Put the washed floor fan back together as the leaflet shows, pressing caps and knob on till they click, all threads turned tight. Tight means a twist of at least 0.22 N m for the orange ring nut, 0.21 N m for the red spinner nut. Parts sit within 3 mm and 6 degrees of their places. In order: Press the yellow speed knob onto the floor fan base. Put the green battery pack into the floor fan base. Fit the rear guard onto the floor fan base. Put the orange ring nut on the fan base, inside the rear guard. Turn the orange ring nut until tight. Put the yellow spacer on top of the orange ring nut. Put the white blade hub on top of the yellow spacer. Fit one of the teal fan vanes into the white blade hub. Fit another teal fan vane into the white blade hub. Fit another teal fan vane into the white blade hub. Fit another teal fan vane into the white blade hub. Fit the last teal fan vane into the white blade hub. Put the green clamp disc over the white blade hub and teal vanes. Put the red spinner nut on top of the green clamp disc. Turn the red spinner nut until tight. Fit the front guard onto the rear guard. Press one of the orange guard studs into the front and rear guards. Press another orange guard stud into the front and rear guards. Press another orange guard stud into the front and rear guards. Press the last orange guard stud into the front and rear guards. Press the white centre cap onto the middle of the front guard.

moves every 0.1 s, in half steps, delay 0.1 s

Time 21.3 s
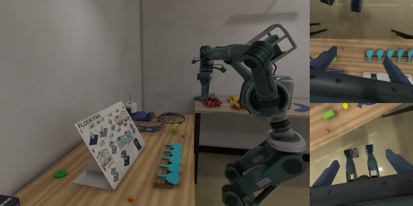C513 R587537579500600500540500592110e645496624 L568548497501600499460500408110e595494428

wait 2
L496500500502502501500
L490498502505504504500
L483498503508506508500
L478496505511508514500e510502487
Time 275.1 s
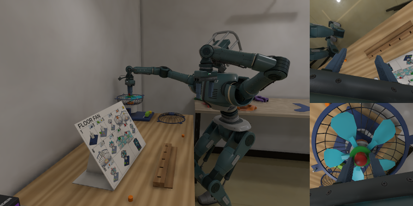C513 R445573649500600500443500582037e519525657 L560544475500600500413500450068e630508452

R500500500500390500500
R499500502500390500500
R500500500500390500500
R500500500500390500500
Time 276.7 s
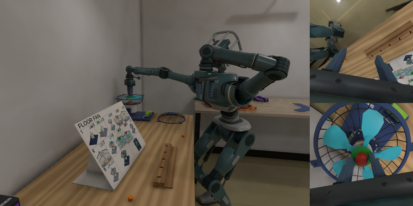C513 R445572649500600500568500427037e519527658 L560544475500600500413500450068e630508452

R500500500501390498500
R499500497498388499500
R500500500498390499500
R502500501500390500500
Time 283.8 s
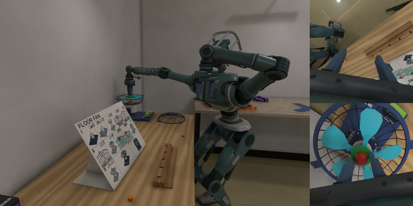C513 R445572648500600500566500425037e519528658 L560544475500600500413500450068e630508452

R498498499501392498463
R500498500501430498500
R501500498500472500500
hold
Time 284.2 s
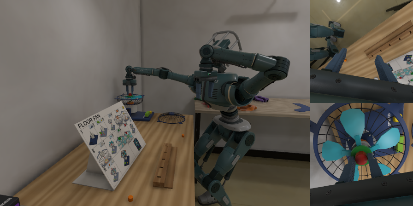C513 R445572648501600500599500486029e519528657 L560544475500600500413500450068e630508452

R500500500500506500500
R500500500500544500500
R500500500500588500500e503492497
R500502500500612500500
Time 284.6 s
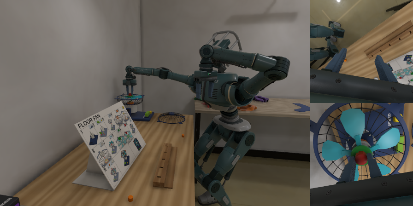C513 R445572648500600500597500476028e519528657 L560544475500600500413500450068e630508452

R500502500500616500500
R500502500500618500500
R502502501501616503500
R503502499502616501500
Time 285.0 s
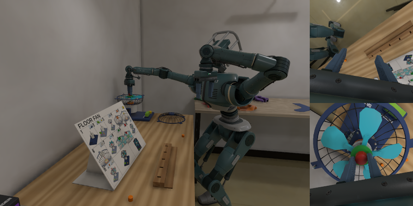C513 R445572648501600500546499411028e519527656 L560544475500600500413500450068e630508452

R503500499500612500500
R503500499500584500500
R501500498500556500500
R501500498500540500500
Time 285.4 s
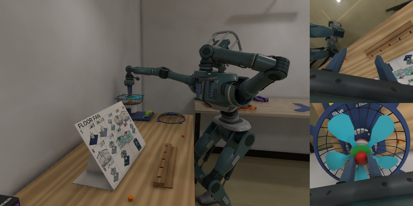C513 R445572648500600500471500404028e519527657 L560544475500600500413500450068e630508452

R501500498500536500500
R501500498500536500500
R501500498500536500500
R501500498500536500500
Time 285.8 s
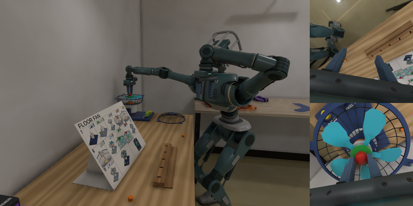C513 R445572648500600500445500416028e519527657 L560544475500600500413500450068e630508452

R501500498500536500500
R501500498500536500500
R501500498500538500500
R501500498500536500500
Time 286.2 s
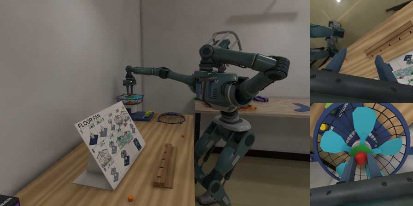C513 R445572648500600500425500434028e519527657 L560544475500600500413500450068e630508452

R501500498500536500500
R501500498500536500500e503492499
R501500498500536500500
R501500498500528500500
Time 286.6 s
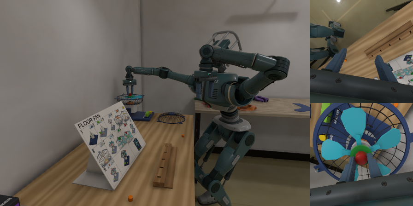C513 R445572648500600500410501457028e519526657 L560544475500600500413500450068e630507452

R501500498500518500500
R501500498500514500500
R500500500500496500500
hold
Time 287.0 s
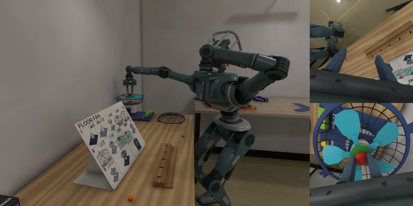C513 R445572648501600500404501471028e519526657 L560544475500600500413500450068e630507452

hold
hold
hold
R500500500500510500500
R500500500500520500500
